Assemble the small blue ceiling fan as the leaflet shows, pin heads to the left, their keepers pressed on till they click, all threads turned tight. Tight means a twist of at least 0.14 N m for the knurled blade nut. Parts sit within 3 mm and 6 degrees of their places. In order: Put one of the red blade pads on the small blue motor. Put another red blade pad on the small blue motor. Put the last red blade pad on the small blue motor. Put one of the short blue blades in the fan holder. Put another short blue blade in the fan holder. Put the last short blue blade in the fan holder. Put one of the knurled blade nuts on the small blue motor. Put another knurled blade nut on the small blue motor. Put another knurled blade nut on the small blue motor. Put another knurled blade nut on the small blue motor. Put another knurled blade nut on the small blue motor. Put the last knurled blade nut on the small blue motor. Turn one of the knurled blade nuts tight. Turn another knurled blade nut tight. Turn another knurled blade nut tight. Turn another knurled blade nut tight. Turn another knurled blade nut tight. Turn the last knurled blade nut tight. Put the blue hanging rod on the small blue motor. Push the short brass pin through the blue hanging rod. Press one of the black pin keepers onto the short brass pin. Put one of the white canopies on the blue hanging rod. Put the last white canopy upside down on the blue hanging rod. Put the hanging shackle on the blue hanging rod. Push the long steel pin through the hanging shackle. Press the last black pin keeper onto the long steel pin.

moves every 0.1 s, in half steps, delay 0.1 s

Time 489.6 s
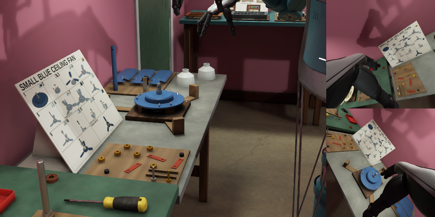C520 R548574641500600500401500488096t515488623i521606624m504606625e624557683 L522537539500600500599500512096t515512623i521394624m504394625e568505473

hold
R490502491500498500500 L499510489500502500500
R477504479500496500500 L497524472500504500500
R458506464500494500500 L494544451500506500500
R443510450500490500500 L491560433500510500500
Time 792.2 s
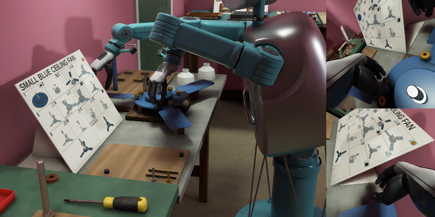C520 R442623640500600500419500441023t515528624i524566625m506566625e525578687 L493629620500600500559500580024t514473625i524434625m507434625e502557573

R574504526500426500500 L500490500e509482506
R580508527501420498500 L500490500e506484500
R580508527501416498500 L500492500
R580508525501418498500e509516527
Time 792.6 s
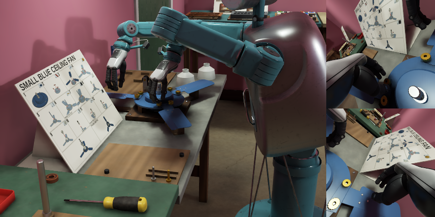C520 R460624647499600500471500404023t515528624i524566625m506566625e527583700 L493627620500600500559500580024t514473625i524434625m507434625e503554574

R578506525499422498500e508510517 L500496500
R569506522499432498500
R553508518501444498500 L500500500
R536510512501460498500 L500498500
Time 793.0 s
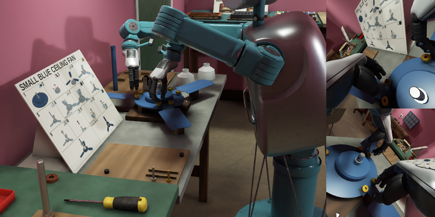C520 R472625651499600500512500401023t515528624i524566625m506566625e529585704 L493627620500600500559500580024t514473625i524434625m507434625e504553574

R523510506501476498500 L500496500
R512506503501488498500
hold
hold
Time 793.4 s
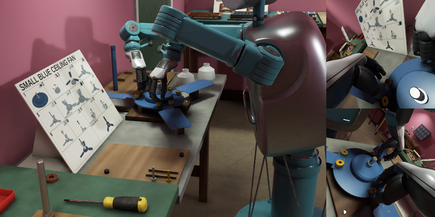C520 R475626652500600500524500403023t515528624i524566625m506566625e529586704 L493626620500600500559500580024t514473625i524434625m507434625e504553574

R500512500t500501500 L500510500t501499500i500502500m500502500
R501524498t500505499i499499500m500498499 L500522500t501495499m500501500
R501526498t500501500i500499500m500499500 L500526500t500499500i500501500m500501500
R500520500i500499500m500499500 L500520500
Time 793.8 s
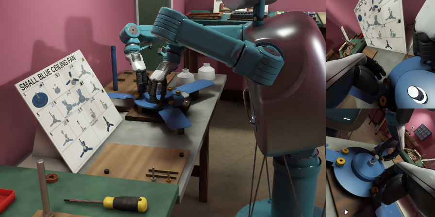C520 R475630652500600500524500403020t515530624i524565625m506565625e529588704 L493630620500600500559500580020t515470624i524435625m507435625e503555574

hold
R500504500 L500504500
R500504500
hold
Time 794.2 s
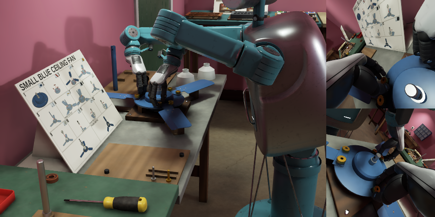C520 R475631652500600500524500403020t515529624i524565625m506565625e529588704 L494631620500600500559500580021t515471625i524435625m507435625e503556575

Rt500503500i500498500m500498500 Lt500497500i500503500m500502500
R500504500500502500500t500505500i500496500m500496500 Lt500495500i500505500m500504500
R500502500500504500500t500505500i500496500m500496500 L500500500500504500500t500495500i500505500m500504500
R500502500500508500500t500499500i500496500m500496500 L500500500500506500500t500498500i500504500m500504500
R500500500500510500500t501507498i499498499m500498499 L500500500500510500500t501494498i499502499m500501499
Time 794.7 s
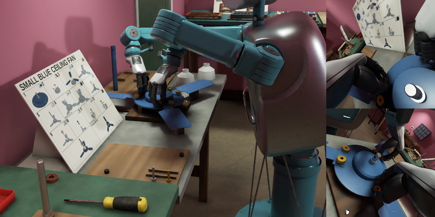C520 R475631652500600500522500402014t515532625i524561625m506561625e530589705 L494631620500600500561500579014t515468625i524439626m507438625e503556574

R500500500500518500500t502518494i499494498m499494497 L500500500500518500500t502484494i498506497m499505497
R500500500500530500500t503526490i498491496m499491495e514496533 L500500500500530500500t502477491i498510496m499509496
R500500500502560501500 L499498498500560500500
R499500498500588500500i498489496m500490496 L499498498500588500500t502477491i498512496m500510496
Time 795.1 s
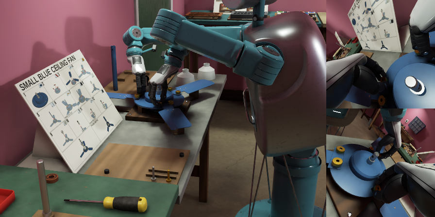C520 R475631652500600500503500400010t515535624i524560625m506559624e533588713 L494631620500600500575500567010t516465624i523440625m506440624e502555570

R499498498498596499500t503524491e541478565 L499498498499596502500m500509496e500484430
R499498498498594499500 L498498499500594500500i498511496m500508496
R501498498498590499500t502523491m499491496e513480520 L498498499500590500500t501478491i498510496e504494416
R499500498498588499500t502522491i498490496m499492496e508478510 L498498499502588501500t501480492m500507497
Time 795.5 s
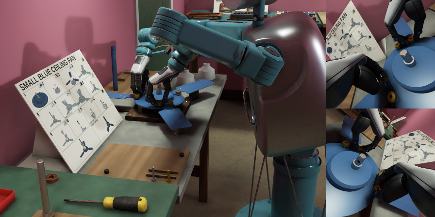C520 R475631652500600501433501426010t515534624i524560625m506559624e539584723 L494631620500600500600500496010t516466624i523441625m506440624e503553555

R499500498498588499500t502520492i498492497 L498498499502588501500i499509497
R499500498500594500500t502519493m500493497 L498498499500594500500t501481493m500506497e516510409
R498498499500598500500t502518494i498493498 L498498501500598500500t500481493
R498498499499590502500 L499500502500590500500t499482493e519500443
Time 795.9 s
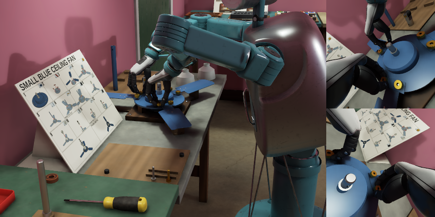C520 R475631652501600500403501475010t514534624i524560624m506559624e537580719 L494631620500600499581499441010t518466624i524440625m506440624e506555536

R498498499500578500500m500494497 L500500500502576499500e520480470
R498500501500572500500t503518494 L500498500501570498500t496482494
R498500501502566499500t503517494 L498498499500564500500t495482493i498507497m500507497e505498489
R498498501502562499500i499493498m500494498 L498498501502560501500e491540479
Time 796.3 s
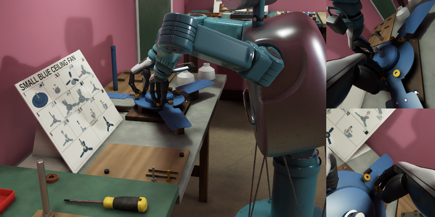C520 R475631652500600499405500531011t514534624i523560625m506559624e531579709 L494631620500600499537499407009t520464624i524442625m506440624e508552532

R498500501502560499500t502516495 L498498501502558501500t492483493e482572473
R498500501502562499500 L498498501500562500500e477590484
R498500501501574498500e479496432 L499498504500574500500e473602499
R500500500501586498500t503515495i499495498m500495498e481474423 L501498502500586500500
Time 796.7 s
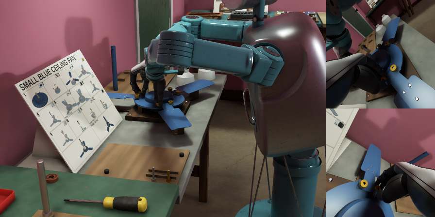C520 R475631652500600500428500569011t514533624i524559625m506559625e527579697 L493631620500600499494499400010t519465624i524440625m506441624e504570528

R500500500502564501500m500496498e487472441 L504498501502564499500t492481493i498510497m500504498e483554526
R499498502502528501500t503514495 L503498503501530498500
hold
Rt503515495i499494498m500494497 L501498502t491481492
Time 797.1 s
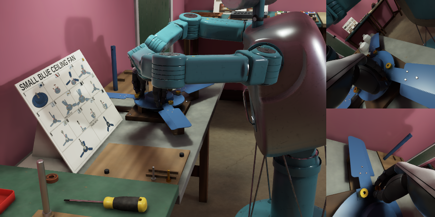C520 R475631652499600500456500590011t514534624i524560625m506560625e525575690 L493631620500600500459500409010t519466624i523440625m506441624e502576532

Rt503514495 Lt492484494i499508497m500504498
R499500502501498498500t501506498i500498499m500498499 L501500502500498500500t497493498i500503499m500502499
R499500502501496498500t500499500i500501500m500501500e502488501 L501500502500494500500t501500500i500499500m500500499
R499500502501486498500t500499500i500502500m500502500e504478507 L499500502500486500500t501501500i500498500m500499500
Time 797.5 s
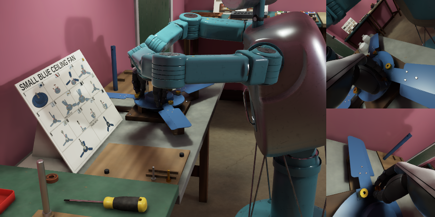C520 R475631652499600500455499589012t514533624i524560625m506560624e525574690 L494631620500600501460501408011t519467624i524440625m506441624e502576531

R499500502501476498500t500499500i500502500m500502500 L500502500498476499500t500501499i500498500m500498500
R499500502499456498500t500499500i500503500m500503500 L500502500498456499500t499501499i500497500m500497500e511472482
R502500501501436498500t500499500i500501500 L500502500498436499500t499501500
R502500501500426500500t500499500 L500502500498426499500m500497501
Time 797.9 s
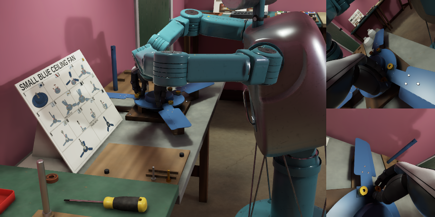C520 R475631652500600500434500575017t514530624i524563625m506563625e527571697 L493631620500600500484500401016t519469624i524437625m506439623e504571527

R500500500500426500500 L502502501500426500500m500497501
R499500502500428500500 L504500501500428500500e504484499
R500498500500426500500 L502500501500426500500t499501500m500500501e495514503
R500500500499420498500 L500500500500416500500t501501500m500502500
